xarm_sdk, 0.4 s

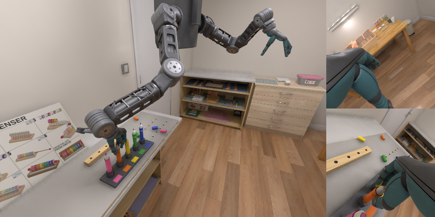R 75 -663 125, 1 0 -100, -46 89 -1, 29, tips 15 24 125, 24 68 126, 7 67 125, -10 42 58. L 542 168 477, 0 0 -100, -100 0 0, 96, tips 15 12 123, 21 -106 124, 4 -106 125, -13 -107 122. Base. Camera 548 -961 570, -53 73 -43, 81 58 -1
right.set_servo_cartesian([75.5, -662.6, 124.9, -179.6, 0.3, -152.6])
right.set_gripper_position(258)
right.move_thumb(15.1, 23.7, 124.7)
right.move_index(24.2, 68.4, 125.6)
right.move_middle(6.6, 67.3, 125.0)
right.move_ring(-9.9, 41.9, 57.6)
left.set_servo_cartesian([542.4, 167.9, 477.0, 180.0, 0.0, -90.0])
left.set_gripper_position(850)
left.move_thumb(15.1, 12.0, 123.1)
left.move_index(21.1, -105.7, 124.2)
left.move_middle(4.0, -106.2, 125.3)
left.move_ring(-12.5, -106.9, 121.5)
base.move(0.0, 0.0, 0.0)

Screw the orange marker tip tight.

right.set_servo_cartesian([74.7, -664.4, 124.6, -179.3, -0.5, -105.5])
right.set_gripper_position(277)
right.move_thumb(15.1, 22.9, 124.2)
right.move_index(23.6, 70.6, 125.0)
right.move_middle(6.6, 69.9, 125.0)
right.move_ring(-9.9, 40.7, 64.9)
left.set_servo_cartesian([542.6, 168.0, 477.2, 180.0, 0.0, -89.9])
base.move(0.0, -0.1, 0.0)
